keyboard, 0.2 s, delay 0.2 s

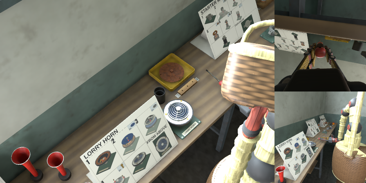R 360 1497 1052, -57 11 82, -79 19 -58, 30. Base. Camera 1552, -6 82 58, 100 7 0

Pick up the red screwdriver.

> a18 r27 w23 i4 q3 l15 x30
